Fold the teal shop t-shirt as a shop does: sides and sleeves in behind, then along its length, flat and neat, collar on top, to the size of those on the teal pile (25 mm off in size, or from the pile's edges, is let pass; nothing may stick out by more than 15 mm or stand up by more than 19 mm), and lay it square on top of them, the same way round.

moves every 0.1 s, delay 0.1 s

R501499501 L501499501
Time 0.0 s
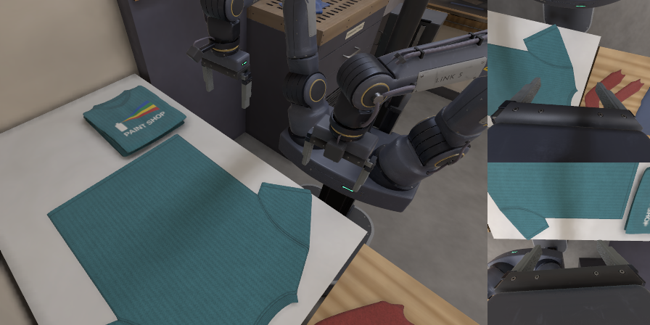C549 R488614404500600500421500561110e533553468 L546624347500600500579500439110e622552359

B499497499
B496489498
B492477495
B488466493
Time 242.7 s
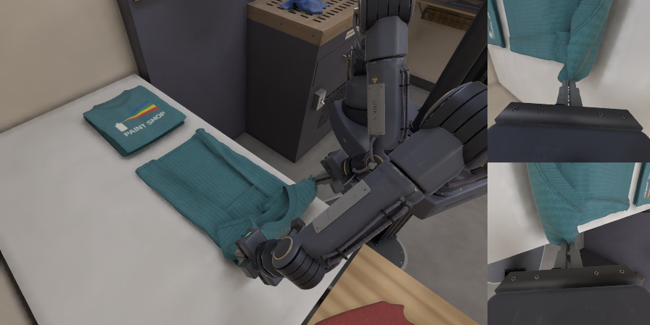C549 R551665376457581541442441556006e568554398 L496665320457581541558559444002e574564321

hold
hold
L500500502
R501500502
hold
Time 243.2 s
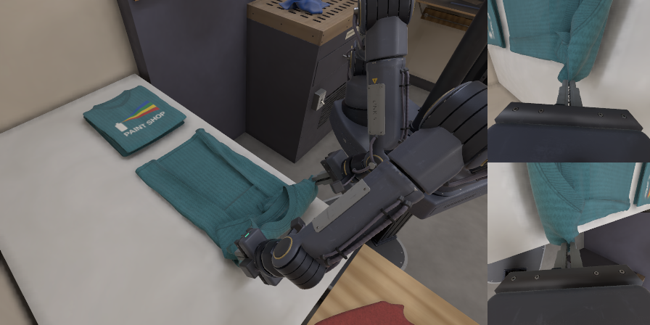C549 R551665375457581541441441556006e568554398 L496665320457581541558559444002e574564321

hold
hold
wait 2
B497507500
B491520500
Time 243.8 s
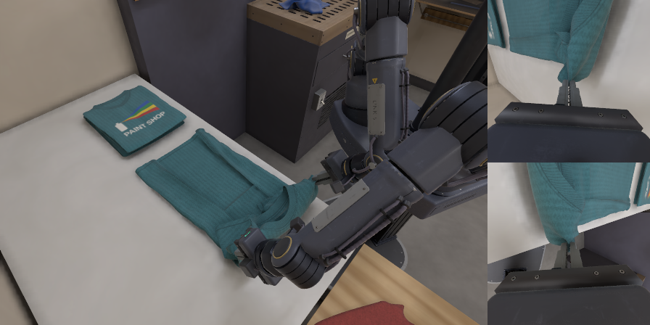C549 R551665376458581541441441556006e568554398 L496665320457581541559559444002e573564321

B484534500
B480542500
B481542500
B485533500
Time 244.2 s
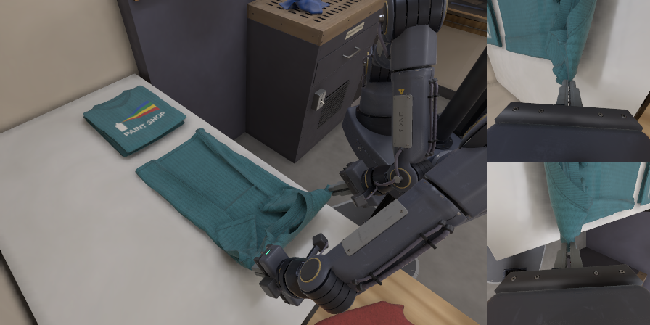C549 R563665364457581541441441556006e578554388 L508665308457581541558559444002e583564311

R497500503500500500500 B492519500
hold
hold
hold
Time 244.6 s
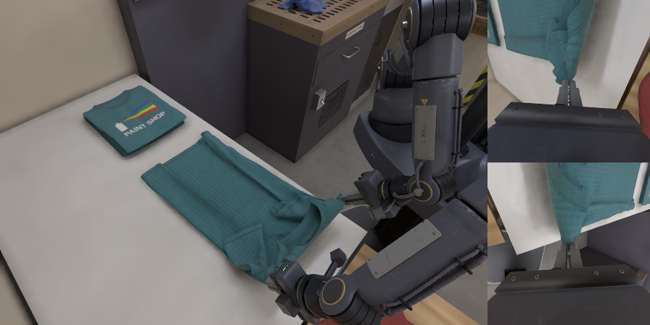C549 R567665359457581541441441556006e584554381 L512665303457581541558559444002e590564304

hold
hold
hold
hold
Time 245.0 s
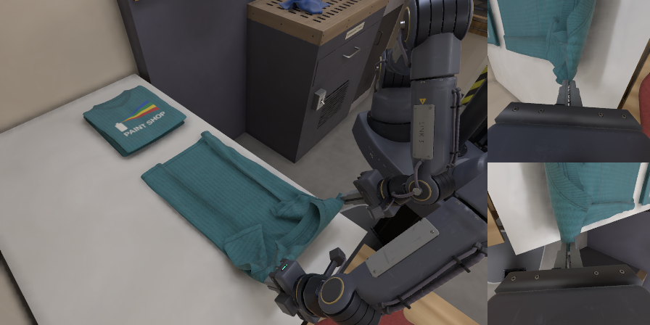C549 R568665359457581541441441556006e584554381 L513665303457581541559559444002e590564304

hold
L501499501
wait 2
R502505500501500502500 L501505500501500502500
R504511498503500503500 L502511500503500503500
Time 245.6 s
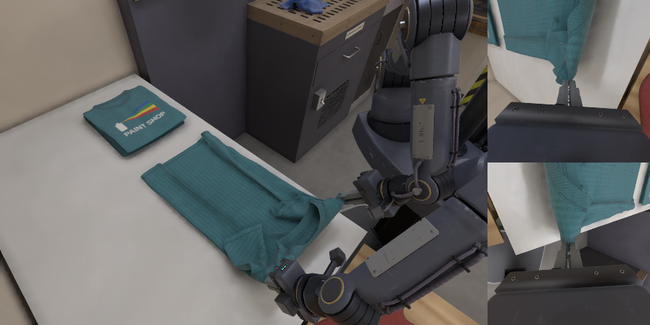C549 R568665359457581541441441556006e584554381 L513665303457581541558559444002e590564304

R505515497504500504500 L503515499504500504500
R505517497504500505500 L503517498504500505500
R504519497504500505500 L503518498505500505500
R504519497504500505500 L502518499505500505500
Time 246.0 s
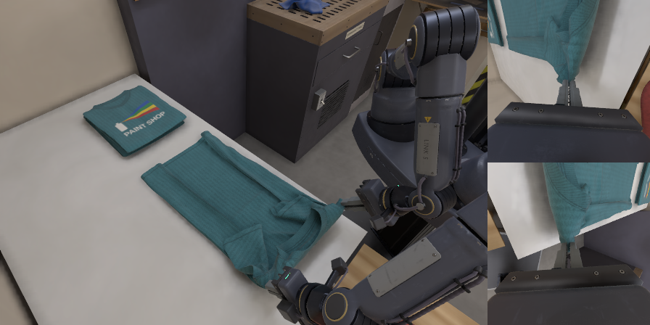C549 R569671358453576545445435552006e588561373 L513671302453576544555565447002e591569298

R504518497504500505500 L502517499504500505500
R504517497504500505500 L502517499504500505500
R504516498504500504500 L502515499504500505500
R503514498503500503500 L502514499504500504500
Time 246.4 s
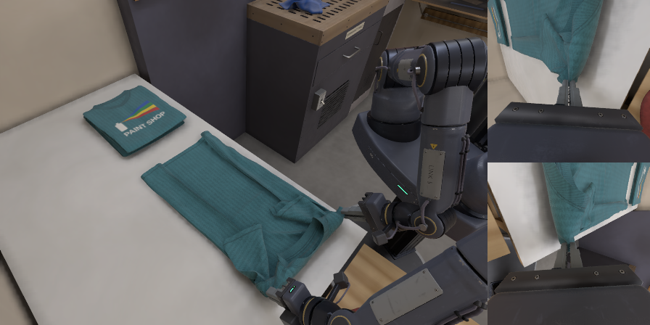C549 R571679356448569550450428548005e593571365 L514679301448570550550572452002e592578290

R502511499502499503500 L501511500503500503500
R501509499502499503500 L501508500502500502500
R501505500 L501504500
L500500501500500501500
